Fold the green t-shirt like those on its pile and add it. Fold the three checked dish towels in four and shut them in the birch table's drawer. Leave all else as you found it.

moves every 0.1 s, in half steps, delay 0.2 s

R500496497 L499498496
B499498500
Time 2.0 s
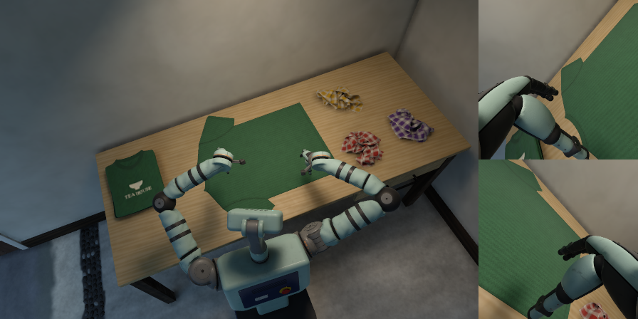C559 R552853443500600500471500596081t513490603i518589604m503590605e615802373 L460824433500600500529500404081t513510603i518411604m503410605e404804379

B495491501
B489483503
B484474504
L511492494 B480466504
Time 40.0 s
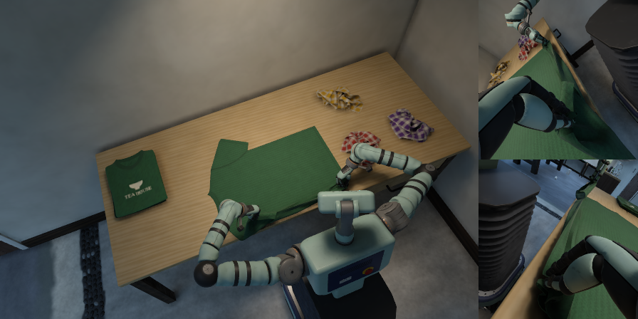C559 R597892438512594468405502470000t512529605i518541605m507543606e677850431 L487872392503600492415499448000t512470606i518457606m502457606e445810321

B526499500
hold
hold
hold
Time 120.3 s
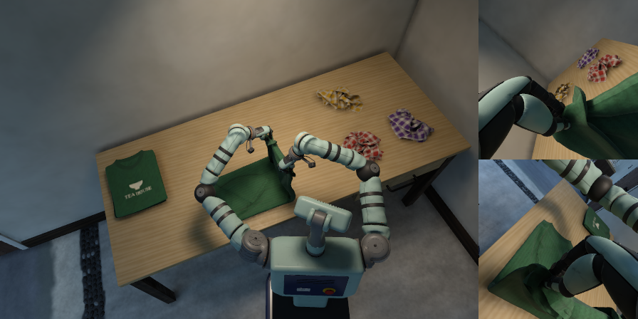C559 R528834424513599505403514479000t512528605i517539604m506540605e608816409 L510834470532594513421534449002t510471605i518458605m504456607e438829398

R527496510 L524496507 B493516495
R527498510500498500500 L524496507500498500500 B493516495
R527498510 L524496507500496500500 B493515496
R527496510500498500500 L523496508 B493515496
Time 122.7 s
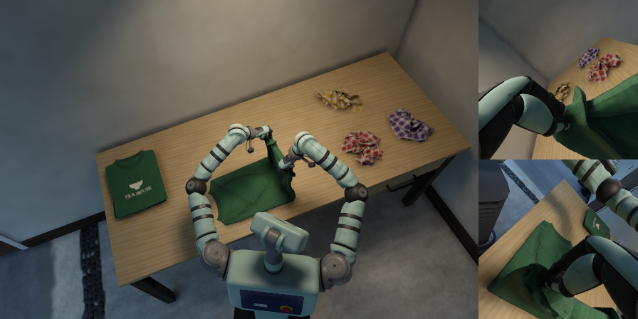C559 R528835425513599505403514479000t512528605i517539604m506540605e593819386 L510834470532594513421534449002t510471605i518458605m504456607e429825404

R518496504 L514496503501498501500 B496510497
R516496504 L513498501 B496510498
R516498504 L514498503 B496509498
R513498504501498499500 L513496504 B496509497
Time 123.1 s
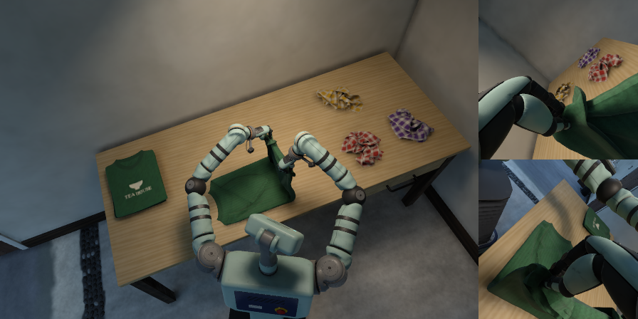C559 R528834425513599505403513479000t512528605i517539604m506540605e590819384 L510834470531594513421534449002t510471605i518458605m504456607e429825404

R514496503 L511496503500498500500 B496508497
R513496501 L510496501 B496508498
R511496503 L511496500 B497507498
R510498501 L508496500 B497506498
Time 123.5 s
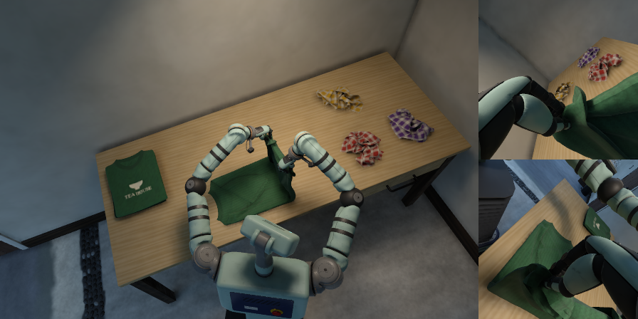C559 R528834425513599506403514479000t512528605i517539604m506540605e587819381 L510834470531594513421533449002t510471605i518458605m504456607e429825404

R510498501 L507498501 B497506499
R510496501500498500500 L508498500501498499500 B498506499
R507496501 L506496500 B498505498
R506498500 L506496500 B498504499
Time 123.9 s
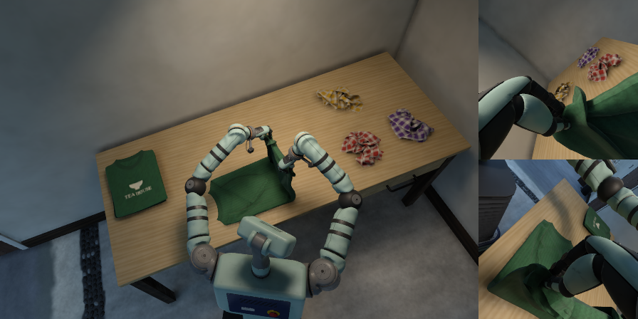C559 R528834425513599505403514479000t512528605i517539604m506540605e585819380 L510834470532594513421534449002t510471605i518458605m504456607e428824404

R507498499 L507496499 B498504499
R506496500 B499503499
R503496500 L501496499 B499502499
L501496499 B499502500
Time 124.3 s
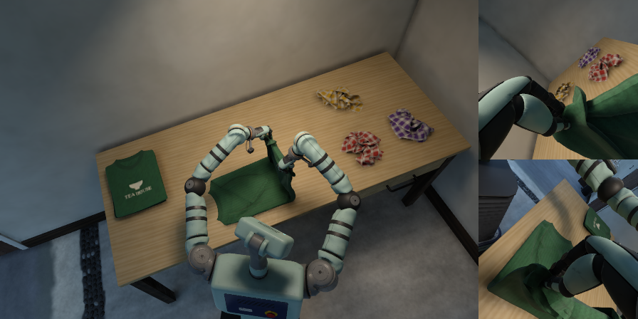C559 R528834425513599505403514479000t512528605i517539604m506540605e584819379 L510834470532594513421534449002t510471605i518458605m504456607e428824403

R503498497 L503496497
L501496496500500500500
hold
hold
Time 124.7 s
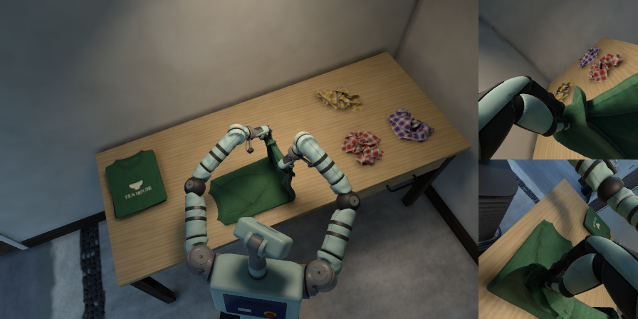C559 R528834425513599505403514479000t512528605i517539604m506540605e584819379 L510834470532594513421534449002t510471605i518458605m504456607e428824403

hold
hold
hold
hold
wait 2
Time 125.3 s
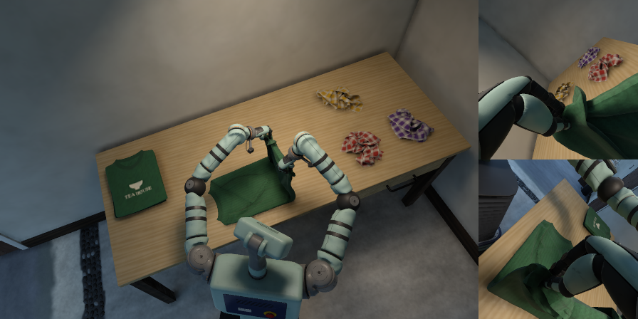C559 R528834425513599505403514479000t512528605i517539604m506540605e584819379 L510834470532594513421534449002t510471605i518458605m504456607e428824403

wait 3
R474516486501500496500 L474516486501500496500
R449534478503500491500 L449534478503500494500
R439540476504500490500 L435542475504500493500
R439540476506500491500 L438542475503500491500
R442540476504500493500 L443542475503500491500
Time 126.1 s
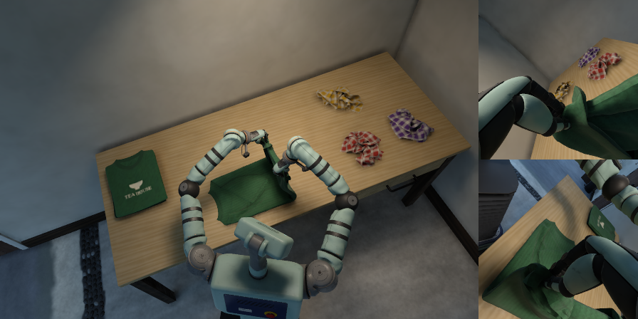C559 R519841421518598507404520479000t512528605i517539604m506540605e581822380 L502841466535592515423538449002t510471605i518458605m504456607e416830401

R446540475503500491500m498490494 L445542476503502491500
R448540476503500491500 L445540476501502493500
R448540476504500493500 L446540475501500493500
R448540476504500493500 L449540475503500491500
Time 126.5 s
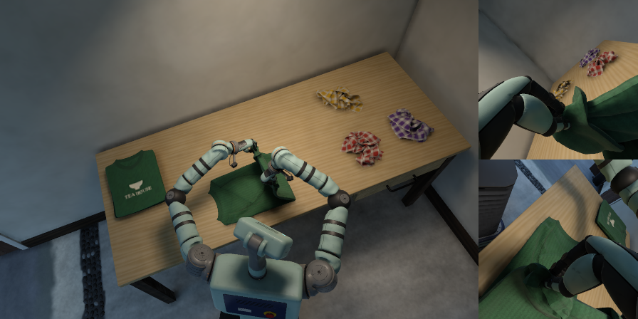C559 R506852416526596510406527480000t512528605i517539604m505540605e575826383 L488851461541589517425544450002t510471605i518458605m504456607e401839395

R450538476504500490500 L450540476504502493500
R452538478504500490500 L452540478503502494500
R453540476504500493500 L453540479501500493500
R455540478504500493500 L455540478501500493500
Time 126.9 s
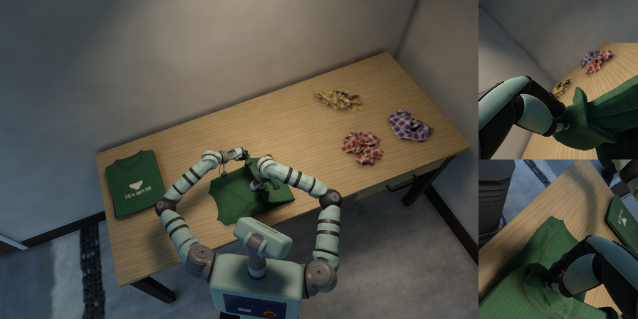C559 R496860412532594513408534481000t512528605i517539605m504540605e567829385 L478860457546587519428549452001t509471605i518459605m504456607e390846387

R456538479504500493500 L456540479503500494500
R455538478504500493500 L456540479504500493500
R455538478504500493500 L456540479503500491500
R457540478503500491500 L457540481501500493500
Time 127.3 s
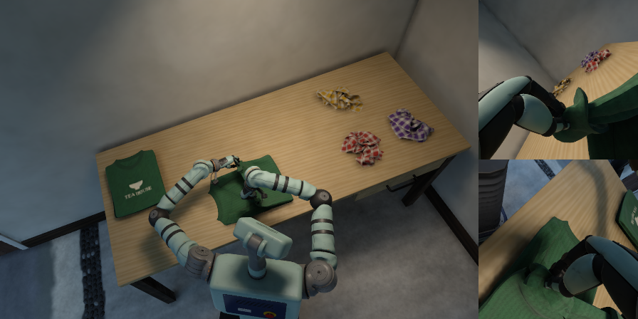C559 R484870408538591516411541482000t512528605i517539605m504540605e557832387 L466870453551583522431555453001t509471605i518459605m504456608e382853378

R459540479503500491500 L457540481503500494500e484534465
R460538480504500493500 L460538480503502494500
R460538480504500493500e452526495 L460538480503500494500
R460538480504500493500 L460540480503500494500
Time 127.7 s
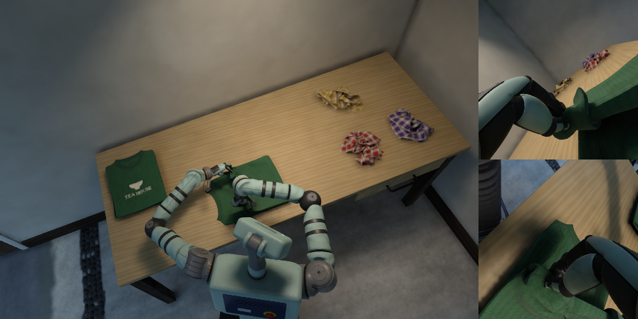C559 R476879404544588518413546483000t512528605i517539605m504540605e547835387 L458878449555580523433558454001t509471605i518459605m504455608e378861369

R465536482504500493500 L465536482503500494500
R479520487 L480520489501500496500
R494504494 L496504496
hold
